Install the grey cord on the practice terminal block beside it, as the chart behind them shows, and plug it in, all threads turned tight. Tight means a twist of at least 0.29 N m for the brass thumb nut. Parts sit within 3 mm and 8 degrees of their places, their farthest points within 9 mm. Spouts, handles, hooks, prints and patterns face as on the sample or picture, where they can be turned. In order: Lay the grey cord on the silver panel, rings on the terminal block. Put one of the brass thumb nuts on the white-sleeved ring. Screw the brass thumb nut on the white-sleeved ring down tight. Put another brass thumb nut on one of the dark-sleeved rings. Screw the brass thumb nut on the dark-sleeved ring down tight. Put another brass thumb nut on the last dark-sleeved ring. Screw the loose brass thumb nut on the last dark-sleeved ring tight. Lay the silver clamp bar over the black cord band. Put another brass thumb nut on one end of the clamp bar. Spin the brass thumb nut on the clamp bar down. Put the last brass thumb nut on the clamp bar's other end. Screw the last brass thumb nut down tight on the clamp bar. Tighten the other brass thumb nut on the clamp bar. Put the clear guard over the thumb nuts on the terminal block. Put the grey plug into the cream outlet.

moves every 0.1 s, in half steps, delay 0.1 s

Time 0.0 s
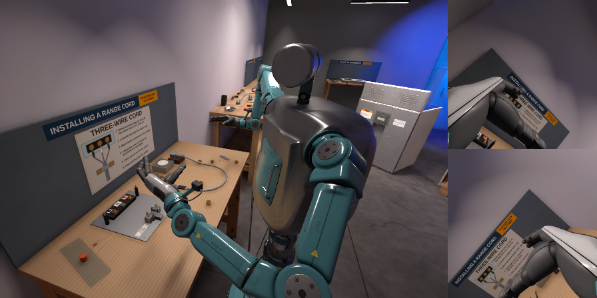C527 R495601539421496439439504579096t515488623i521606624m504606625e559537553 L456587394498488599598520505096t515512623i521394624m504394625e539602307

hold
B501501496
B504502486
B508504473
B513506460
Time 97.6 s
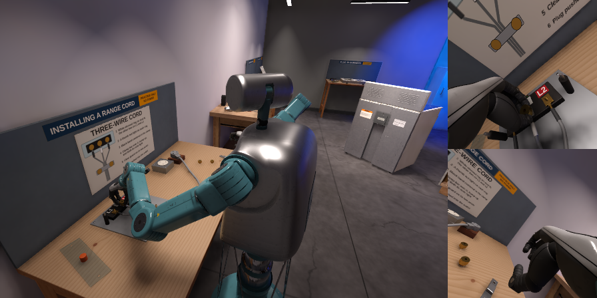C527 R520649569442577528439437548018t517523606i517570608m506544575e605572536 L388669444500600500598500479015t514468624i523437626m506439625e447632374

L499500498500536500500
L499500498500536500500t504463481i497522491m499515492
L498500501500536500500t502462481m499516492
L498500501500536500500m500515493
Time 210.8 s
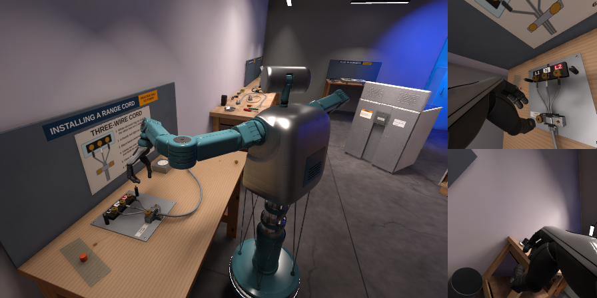C527 R610649637456577547460437567018t517523606i517570608m506544575e678572576 L418634444533592480587478544033t515477624i524429626m506429625e469582405

L504516580513542488500e483532526
Re500502500 L507518583519542493500e484550523
L511516582520538496500e491558519
L515520579525538499500e497568518
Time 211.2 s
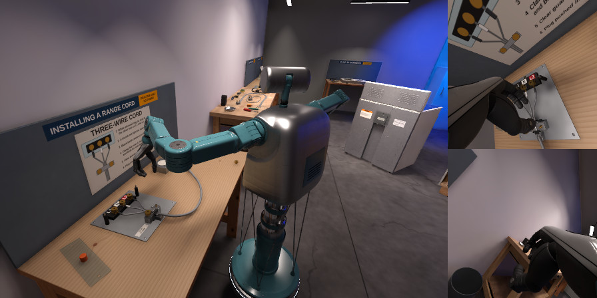C527 R610649637456577547460437567018t517523606i517570608m506544575e678572576 L419637460534592479594469515033t515477624i524429626m506429625e465589411

L513516567526532503500e505572511
L510508549526524505500e514566504
L509508531524520505500e520564498
L506508513523514506500e527562494
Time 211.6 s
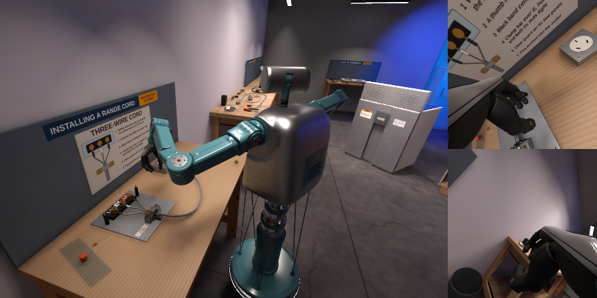C527 R610649637456577547460437567018t517523606i517570608m506544575e678572576 L422640473529595489595470488033t515477624i524429626m506429625e465603414

L503506497521510508500e535560490
L500506479519504509500
L498506463515500510500e544550481
L496504449511496509500
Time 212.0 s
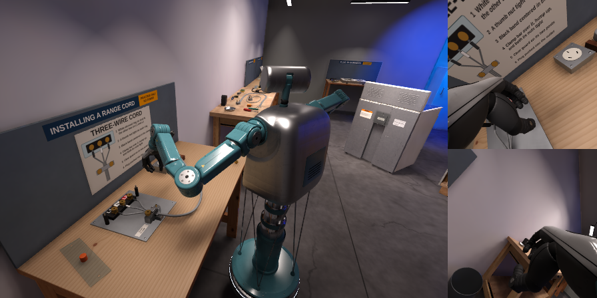C527 R610649637456577547460437567018t517523606i517570608m506544575e678572576 L422642472523597502595478478033t515477624i524429626m506429625e473616411

L497504438507492510500
L498502428503490512500
L500502421501488512500e554524472
L501500416499488511500e552516470
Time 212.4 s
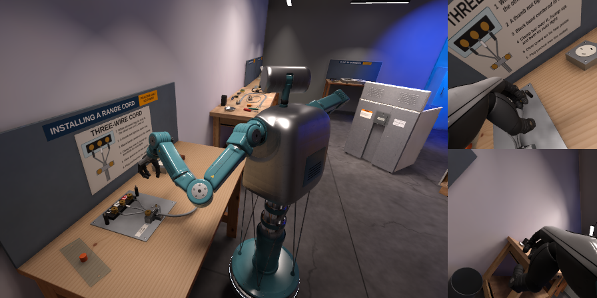C527 R610649637456577547460437567018t517523606i517570608m506544575e678572576 L421643458515599508598487483033t515477624i524429626m506429625e483625407

L505498415495488510500e550512473
L506496419493486510500e547510476
L509494424493486510500e544506479
L510494428494488508500e540504480
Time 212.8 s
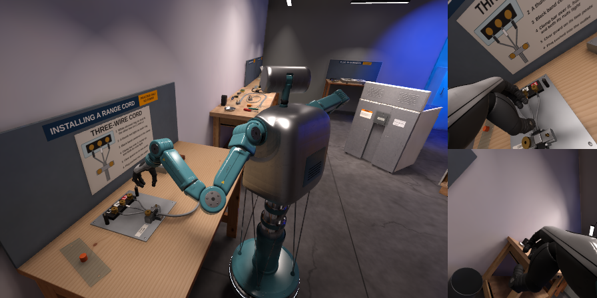C527 R610649637456577547460437567018t517523606i517570608m506544575e678572576 L422642441506600506600494492033t515477624i524429626m506429625e494628401

L511494436493490506500e535500484
L510494447493492504500e527498486
L509494458493494504500e522498489
L506496469495496504500e517498493
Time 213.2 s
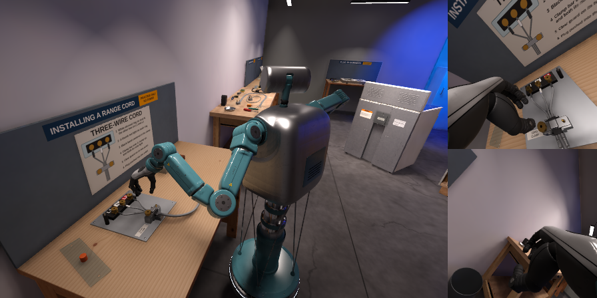C527 R610649637456577547460437567018t517523606i517570608m506544575e678572576 L424641428501600502600499499033t515477624i524429626m506429625e502629397

L503498482
L500498494498498501500
hold
hold
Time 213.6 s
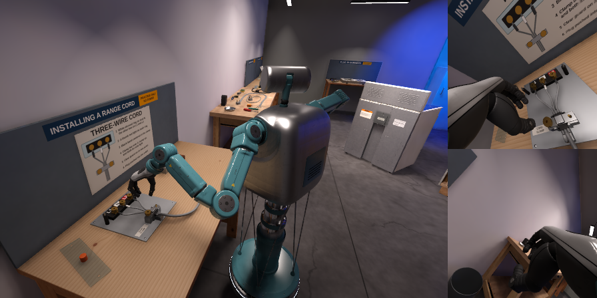C527 R610649637456577547460437567018t517523606i517570608m506544575e678572576 L424640425500600500600500501033t515477624i524429626m506429625e504629396

L500500500
hold
L500512500
L500526500
L502542499
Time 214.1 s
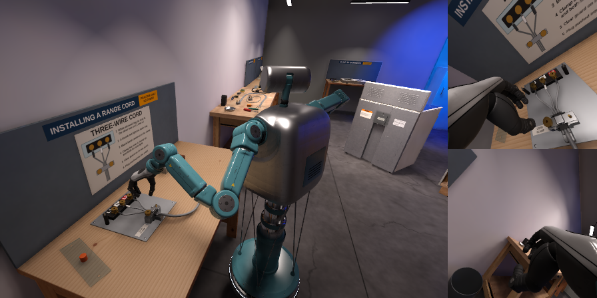C527 R610649637456577547460437567018t517523606i517570608m506544575e678572576 L424641425500600500600500501033t515477624i524429626m506429625e505629396

L502552499
L502556499
L500558500
L500554500
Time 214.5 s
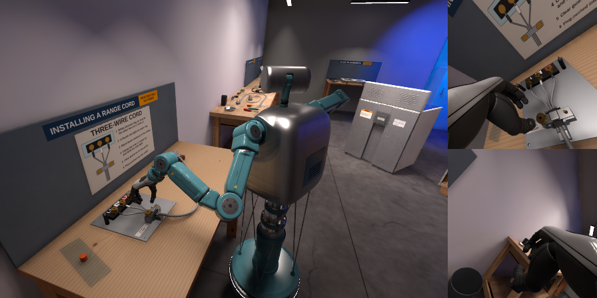C527 R610649637456577547460437567018t517523606i517570608m506544575e678572576 L424651425500600500600500501033t515477624i524429626m506429625e509632397

L500548500
L502540499
L502530501
L502522499
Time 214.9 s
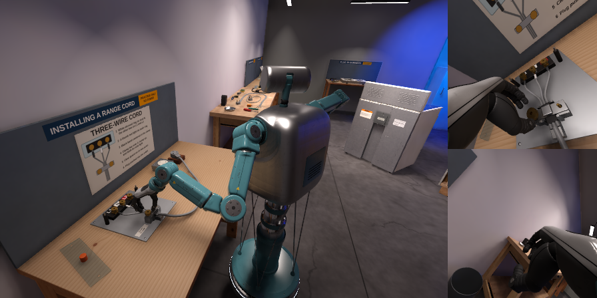C527 R610649637456577547460437567018t517523606i517570608m506544575e678572576 L424662425500600500600500501033t515477624i524429626m506429625e513636399

L500516500
L500510500
hold
hold
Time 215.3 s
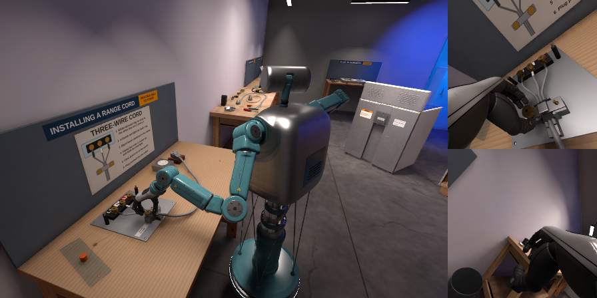C527 R610649637456577547460437567018t517523606i517570608m506544575e678572576 L424665425500600500600500501033t515477624i524429626m506429625e514637400

hold
L500500500500534500500t500502500i500498500m500498500
L500502500500564500500
L499500498501550502500i500499500m500499500
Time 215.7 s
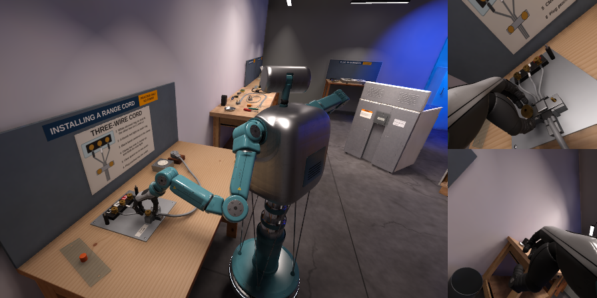C527 R610649637456577547460437567018t517523606i517570608m506544575e678572576 L425666425500600500599500485035t515478624i524428626m506428625e515636399

hold
hold
hold
L487502504499500498500
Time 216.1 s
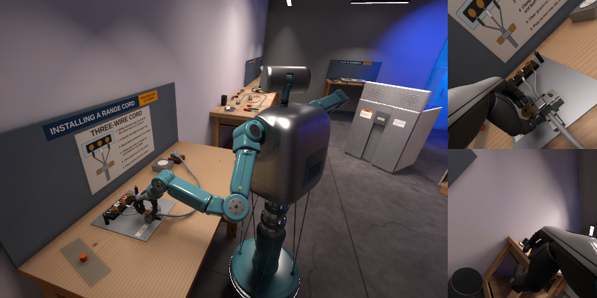C527 R610649637456577547460437567018t517523606i517570608m506544575e678572576 L424666425499600500596501471036t515479624i524428626m506428625e515632396

L473504506
L471500494
L475496480t500499500
L468496484501500502500t499496500
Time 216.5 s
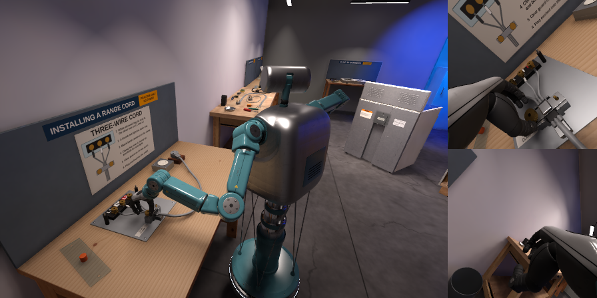C527 R610649637456577547460437567018t517523606i517570608m506544575e678572576 L420666424501600500596499471040t516483625i524428626m506428625e511632396

L460498499t499495499
L465500523t500496499
L478498540
L506498542t501500500
